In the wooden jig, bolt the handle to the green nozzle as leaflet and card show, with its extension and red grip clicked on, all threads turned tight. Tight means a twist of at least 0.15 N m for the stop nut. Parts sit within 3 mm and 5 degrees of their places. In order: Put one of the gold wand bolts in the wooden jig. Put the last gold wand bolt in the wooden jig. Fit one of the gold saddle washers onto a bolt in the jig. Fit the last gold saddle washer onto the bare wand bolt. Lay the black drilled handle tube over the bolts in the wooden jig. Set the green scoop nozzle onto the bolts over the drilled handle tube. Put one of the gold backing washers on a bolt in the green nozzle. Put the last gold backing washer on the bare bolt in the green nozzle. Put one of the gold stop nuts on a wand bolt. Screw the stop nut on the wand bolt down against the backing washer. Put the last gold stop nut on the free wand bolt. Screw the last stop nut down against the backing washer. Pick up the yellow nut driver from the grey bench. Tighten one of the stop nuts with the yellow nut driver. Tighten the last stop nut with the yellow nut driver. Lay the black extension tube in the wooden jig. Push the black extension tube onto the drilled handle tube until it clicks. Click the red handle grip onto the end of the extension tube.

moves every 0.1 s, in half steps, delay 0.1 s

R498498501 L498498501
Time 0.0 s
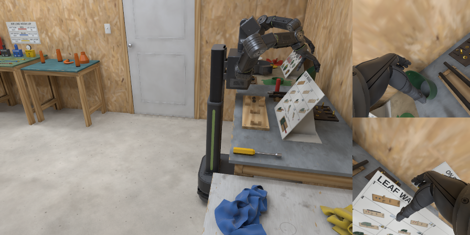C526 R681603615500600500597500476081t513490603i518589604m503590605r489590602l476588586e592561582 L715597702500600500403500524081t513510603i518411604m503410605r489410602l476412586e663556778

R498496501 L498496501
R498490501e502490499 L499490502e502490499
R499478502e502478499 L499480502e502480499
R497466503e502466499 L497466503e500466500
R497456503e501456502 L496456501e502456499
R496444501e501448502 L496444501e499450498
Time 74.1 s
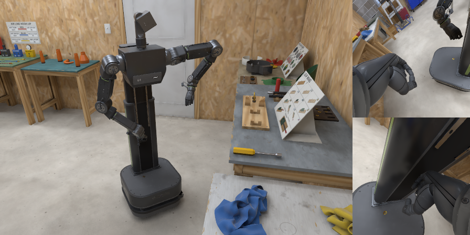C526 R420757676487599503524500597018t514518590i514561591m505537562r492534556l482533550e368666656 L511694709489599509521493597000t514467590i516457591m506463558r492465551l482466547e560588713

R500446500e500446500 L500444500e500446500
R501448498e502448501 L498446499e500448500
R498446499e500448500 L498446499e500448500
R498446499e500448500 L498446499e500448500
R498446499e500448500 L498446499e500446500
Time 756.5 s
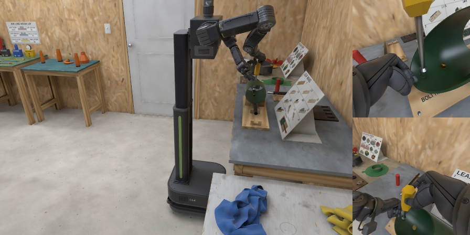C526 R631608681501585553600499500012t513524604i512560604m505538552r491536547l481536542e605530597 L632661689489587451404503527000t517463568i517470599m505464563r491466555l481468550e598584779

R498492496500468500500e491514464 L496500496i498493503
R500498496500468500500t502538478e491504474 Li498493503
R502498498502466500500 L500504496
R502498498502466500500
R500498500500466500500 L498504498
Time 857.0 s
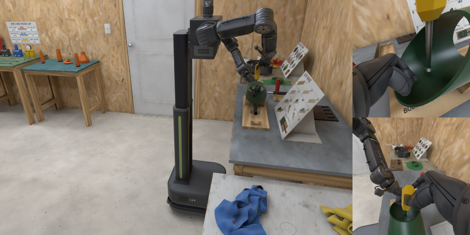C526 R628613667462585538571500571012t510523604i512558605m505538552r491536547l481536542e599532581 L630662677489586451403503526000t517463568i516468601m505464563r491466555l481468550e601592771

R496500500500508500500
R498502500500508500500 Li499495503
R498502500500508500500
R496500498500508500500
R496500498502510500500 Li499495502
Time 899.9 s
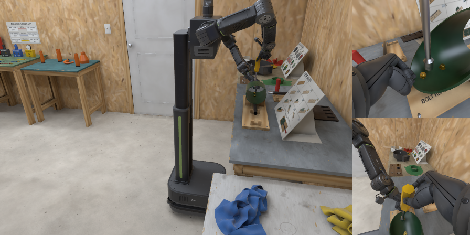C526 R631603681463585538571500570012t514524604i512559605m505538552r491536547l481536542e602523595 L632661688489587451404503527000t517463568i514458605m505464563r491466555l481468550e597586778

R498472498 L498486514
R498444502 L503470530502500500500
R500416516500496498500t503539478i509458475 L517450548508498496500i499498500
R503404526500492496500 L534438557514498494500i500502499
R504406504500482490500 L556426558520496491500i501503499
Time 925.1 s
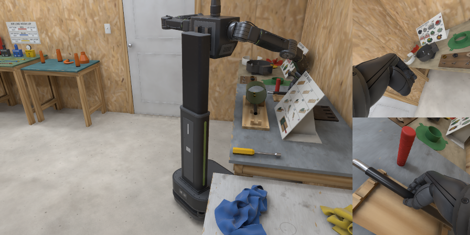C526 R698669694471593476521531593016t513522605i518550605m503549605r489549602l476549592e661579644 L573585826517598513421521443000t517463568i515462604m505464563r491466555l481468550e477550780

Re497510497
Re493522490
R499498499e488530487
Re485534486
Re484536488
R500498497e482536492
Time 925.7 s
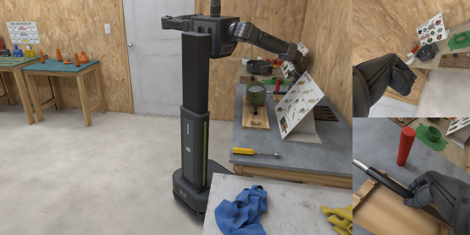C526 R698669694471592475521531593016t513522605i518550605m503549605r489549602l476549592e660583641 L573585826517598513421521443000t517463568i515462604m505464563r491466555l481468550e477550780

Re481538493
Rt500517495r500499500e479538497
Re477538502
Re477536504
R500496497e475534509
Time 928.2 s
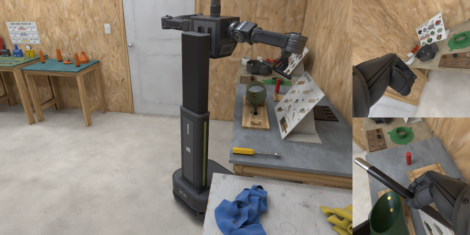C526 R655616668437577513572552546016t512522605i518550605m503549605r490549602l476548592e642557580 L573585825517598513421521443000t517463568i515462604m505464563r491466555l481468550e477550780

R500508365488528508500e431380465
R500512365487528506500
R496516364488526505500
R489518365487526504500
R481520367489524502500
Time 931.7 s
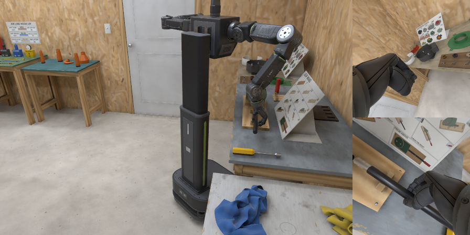C526 R601660565471593521590534474016t512522604i518550605m504550606r490549602l477549592e630550571 L573585825517598513421521443000t517463568i515462604m505464563r491466555l481468550e477550780

R504506502504494499500
R510514505509488495500
R512516511509486495500
R513512515507490496500
hold
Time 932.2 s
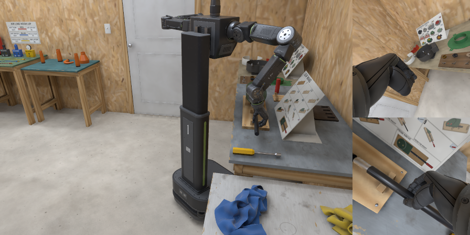C526 R602662566471593523592533480016t512522604i518550605m504550606r490549602l477549592e630553571 L573585825517598513421521443000t517463568i515462604m505464563r491466555l481468550e477550780

R504502507501498499500
hold
hold
hold
hold
R501500504499500501500
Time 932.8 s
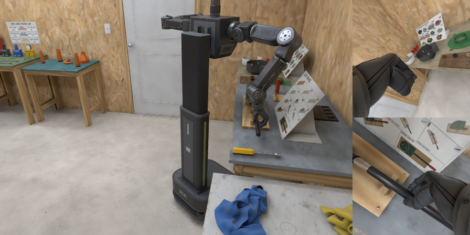C526 R603663568472593523593533483016t512522604i518550605m504550606r490549602l477549592e630554571 L573585825517598513421521443000t517463568i515462604m505464563r491466555l481468550e477550780

R502500509
R502500511e505498503 Le501500499
R502498514497500500500
R501498513
R502498514
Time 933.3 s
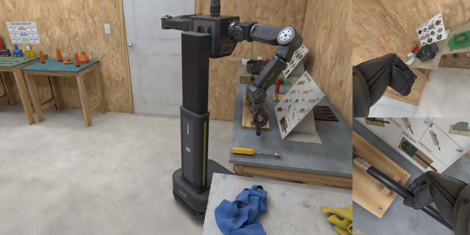C526 R604663570471593522593533482016t512522604i518550605m504550606r490549602l477549592e631553572 L573585825517598513421521443000t517463568i515462604m505464563r491466555l481468550e477550780

hold
hold
R500498503500500500500
Rt503516496m500495498r499498499l501499500
hold
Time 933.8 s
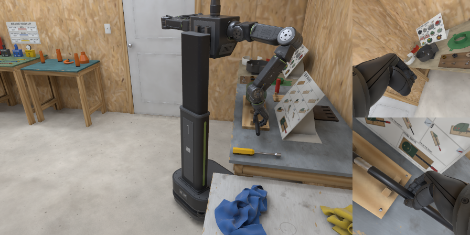C526 R604663570471593522593533482016t511522604i518550605m504550606r490549602l476548592e631553572 L573585825517598513421521443000t517463568i515462604m505464563r491466555l481468550e477550780

hold
hold
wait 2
R499498496
R498498489503500500500
hold
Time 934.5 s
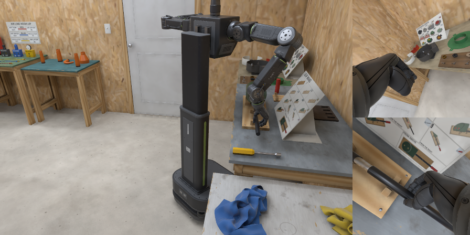C526 R604663570471593522593533482016t512522605i518550605m503549605r489549602l477548592e631553572 L573585825517598513421521443000t517463568i515462604m505464563r491466555l481468550e477550780

hold
hold
hold
hold
hold
R500498503496500501500
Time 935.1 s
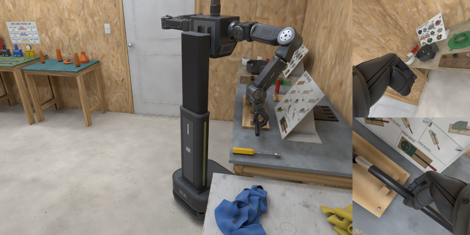C526 R604663569471593523593533483016t512522605i518550605m503549605r489549602l477548592e631553572 L573585825517598513421521443000t517463568i515462604m505464563r491466555l481468550e477550780

R501498507490496501500
R501498510490496501500
R502498511
R501498513
R504498513
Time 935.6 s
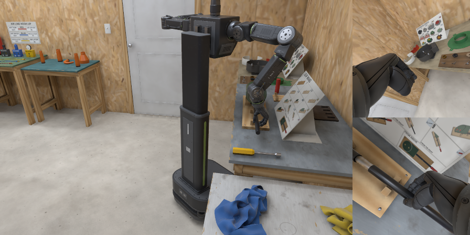C526 R604663570470594517593533482016t512522605i518550605m503549605r489549602l477548592e631552572 L573585825517598513421521443000t517463568i515462604m505464563r491466555l481468550e477550780

R504498510
Ri499490496m500495497r501500500l499499500
hold
hold
hold
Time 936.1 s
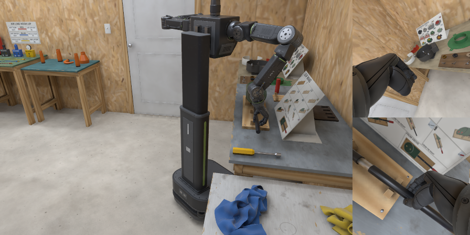C526 R604663572470594517593533482015t512522605i517550605m503549605r490549602l476548592e631551572 L573585825517598513421521443000t517463568i515462604m505464563r491466555l481468550e477550780

hold
Rr500498499l501499500
R499500501
R499504501504500499500
R499508501507500499500
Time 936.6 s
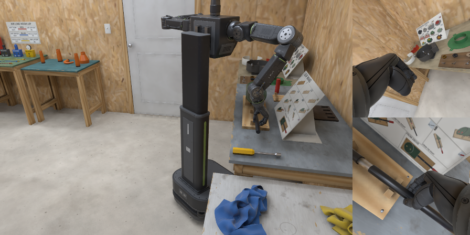C526 R604663572470594518593533483015t512522605i517550605m503549605r490549602l477547592e631551572 L573585825517598513421521443000t517463568i515462604m505464563r491466555l481468550e477550780

R500510500510498499500
R499512501511498498500
R499512501511500498500
R499510501509500498500
R500508503507500499500i500491497r500499500l500499500
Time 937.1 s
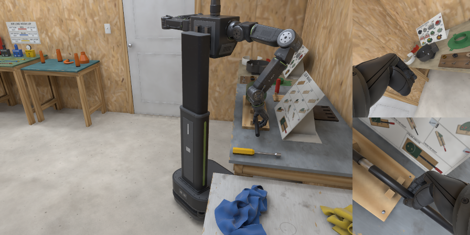C526 R604666572471593525593533486015t512522605i517550605m503549605r490548602l477547592e631555572 L573585825517598513421521443000t517463568i515462604m505464563r491466555l481468550e477550780

R501506504504500499500
R502502509
R502500511
R501498513
R502498511
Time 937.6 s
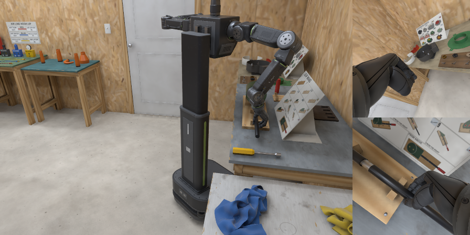C526 R605667574472592527594533487015t512522605i518550605m503549605r489548602l476547592e631557572 L573585825517598513421521443000t517463568i515462604m505464563r491466555l481468550e477550780

hold
hold
hold
hold
R499500501t500512497i500493498m500497499
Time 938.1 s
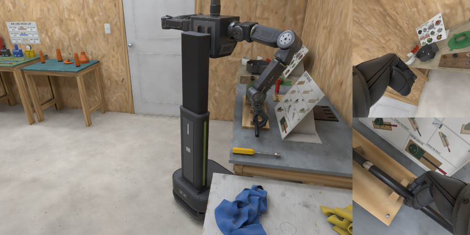C526 R605667575472592527594533487015t513522605i518550605m503549605r489548602l476547592e631557572 L573585825517598513421521443000t517463568i515462604m505464563r491466555l481468550e477550780

Rt500504499i500498499m500499499r500499500
Rt500499500i500501500m500501500r500501500l500501500
Rt500499500i500501500m500501500r500502500l500502500
Rt500498500i500502500m500502500r500503500l500503500
Rt500498500i500502500m500503500r500503500l500503500
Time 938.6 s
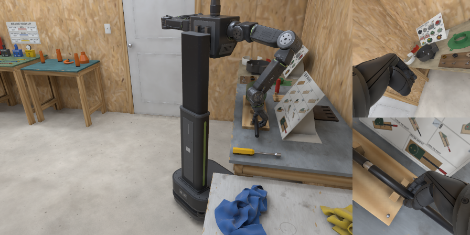C526 R605667575472592527594533487019t512520605i518552605m503550605r489550602l477549592e631557572 L573585825517598513421521443000t517463568i515462604m505464563r491466555l481468550e477550780

Rt500495500i500507500m500507500r500507500l500506500
Rt500495500i500508500m500510500r500510500l500509500
Rt500497500i500507500r500509500l499512500
Rt500501500l500508500
Rl500506499
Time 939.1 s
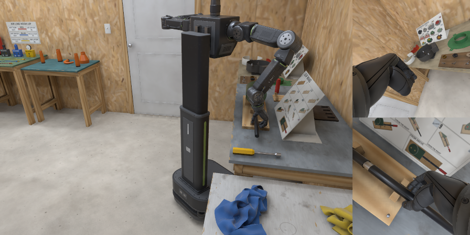C526 R605667575472592527594533487033t512515605i518561605m503561605r489561602l476560592e631557572 L573585825517598513421521443000t517463568i515462604m505464563r491466555l481468550e477550780

Rr500501500
hold
hold
R496500487503504500500
R491498475506508500500
R489498467506512500500
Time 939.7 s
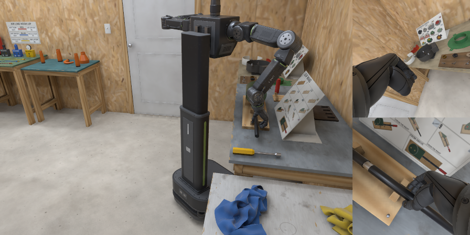C526 R605667575472592527594533486032t512517605i518561605m503561605r489562602l476564591e631557572 L573585825517598513421521443000t517463568i515462604m505464563r491466555l481468550e477550780

R488498465506514500500
R489498464506514500500
R489498467506512500500
R493498477503508500500
hold
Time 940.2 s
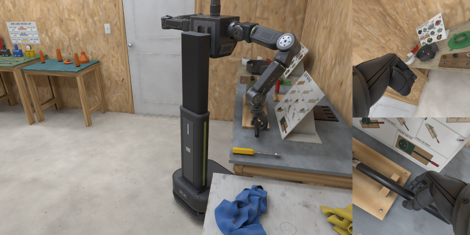C526 R603667568475590534592534479032t512517605i518561605m503561605r489562602l476564591e631561572 L573585825517598513421521443000t517463568i515462604m505464563r491466555l481468550e477550780

hold
hold
Rt500504500i500497500m500498500r500497500l500496500
Rt500506500i500495500m500495500r500495500l500494500
Rt500506500l500494500
Rt500506500i500495500m500495500r500495500l500494500
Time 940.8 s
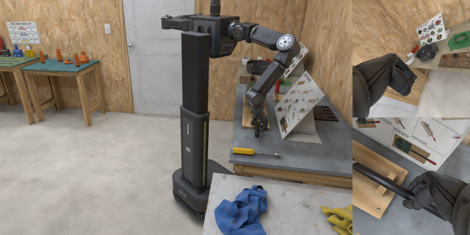C526 R602666567475590535591534478027t512520605i518559605m503560605r489560602l476561591e631561572 L573585825517598513421521443000t517463568i515462604m505464563r491466555l481468550e477550780

Rt500505500i500495500m500495500r500495500l500495500
Rt500500499i500495500r500495500l500495500
Ri500499500m500495500r500495500l500495500
Rt501512497i500496499m500499500r500495500
Rt503530489i499488495m501496498r500497500
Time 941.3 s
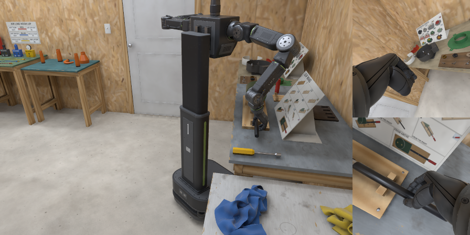C526 R603666567475590535591534478020t512521605i518554606m503553605r489553602l476553591e631561572 L573585825517598513421521443000t517463568i515462604m505464563r491466555l481468550e477550780

Rt506543478i499479491m501492496r501495498l501498500
Rt506544474i499477489m501490495r501493497l501497499
Ri498476489m500489495l501496499
hold
hold
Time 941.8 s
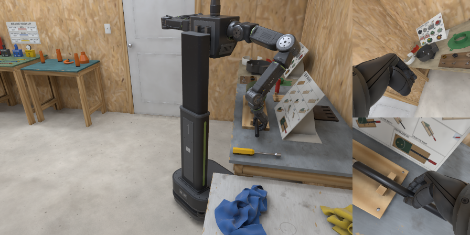C526 R602666567475590535592534478015t513526604i518553605m504552605r489552602l477553592e631562572 L573585825517598513421521443000t517463568i515462604m505464563r491466555l481468550e477550780

hold
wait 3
R500500500
R501500504
R502500509
R504498513
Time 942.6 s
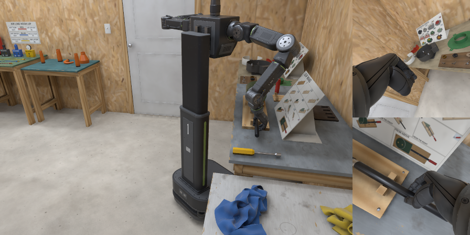C526 R602667567475590535592534478014t512526604i516553605m503552605r489551602l476553592e631562572 L573585825517598513421521443000t517463568i515462604m505464563r491466555l481468550e477550780

R505498514
R503498516
R504500513499502501500
R504500513
R504500513
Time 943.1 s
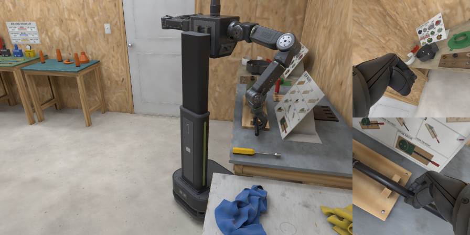C526 R603666570475590535591534478014t512526604i516553605m503552605r489551602l476553592e631560572 L573585825517598513421521443000t517463568i515462604m505464563r491466555l481468550e477550780

R504498513
R505498514500504500500
R505500517
R505500520
hold
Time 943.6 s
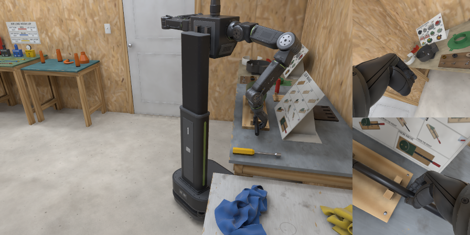C526 R604667571475590535591534477014t510526604i515552605m503552605r489552602l475553592e631559572 L573584825517598513421521443000t517463568i515462604m505464563r491466555l481468550e477550780

R503498516
hold
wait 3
R502500511
R502500509
R501498507t511542475m501490496
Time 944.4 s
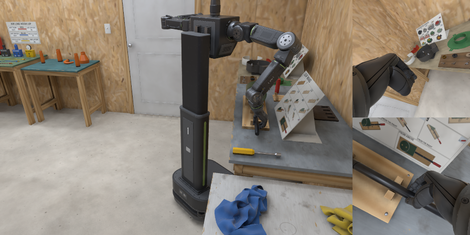C526 R604666572475590535591534477014t509526604i515552605m503552605r489552602l475553592e631559572 L573584824517598513421521443000t517463568i515462604m505464563r491466555l481468550e477550780

R501498504
R500498503
R499500501
R500500500
R499500499
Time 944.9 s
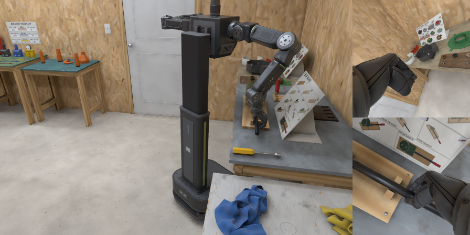C526 R604666571475590535591534477014t511526604i515552605m503552605r489551602l476553592e631559572 L573585825517598513421521443000t517463568i515462604m505464563r491466555l481468550e477550780

hold
hold
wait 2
R501498501
R503498506
R504498510
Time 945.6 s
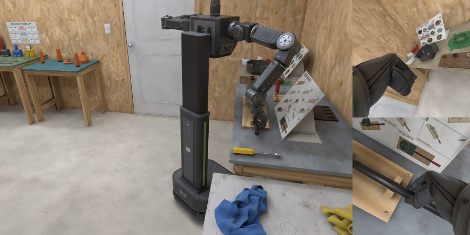C526 R603666571475590535591534477014t511526604i515552605m503552605r489551602l476553592e631560572 L573585825517598513421521443000t517463568i515462604m505464563r491466555l481468550e477550780

R505500514
R505500517499502501500
R505500520
R506498522
hold
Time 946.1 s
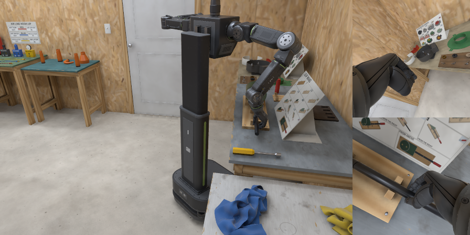C526 R604667572474590534591535477014t510526604i515552605m503552605r489551602l475553592e631558572 L573584824517598513421521443000t517463568i515462604m505464563r491466555l481468550e477550780

hold
Rt509542474m501489495l502497499
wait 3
R502500514
R502500511
R501500507
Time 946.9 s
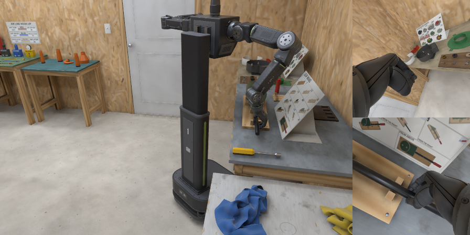C526 R604666572475590534591534476014t508526604i515552605m502552605r489552602l475554592e631558572 L573584824517598513421521443000t517463568i515462604m505464563r491466555l481468550e477550780

R501498507
R501498504
R500498503
R500498500
R499498499
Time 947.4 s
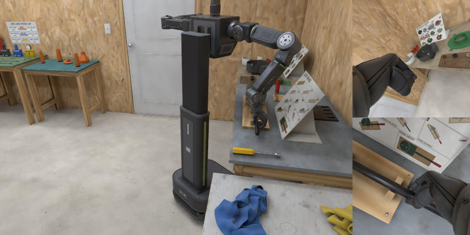C526 R604667572475590535591535476014t509526604i515552605m502552605r489552602l475554592e631559572 L573585825517598513421521443000t517463568i515462604m505464563r491466555l481468550e477550780

hold
hold
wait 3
R500498503l501498500
R501498507
R502498509
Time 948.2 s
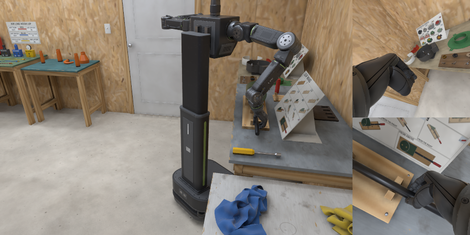C526 R604667572475590535591534477014t510526604i515552605m503552605r489552602l476554592e631559572 L573585825517598513421521443000t517463568i515462604m505464563r491466555l481468550e477550780

R504498513
R505498517
R505498520
R506498522t509542474l501497499
R505498520500500500500
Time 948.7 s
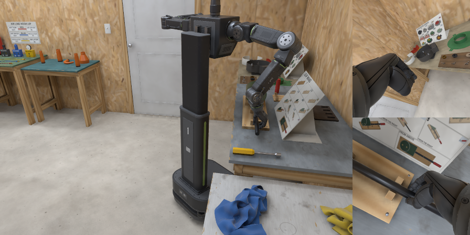C526 R604666572475590534591535476013t508526604i515552605m502552605r489552602l475554592e631558572 L573584824517598513421521443000t517463568i515462604m505464563r491466555l481468550e477550780

hold
hold
hold
hold
hold
hold
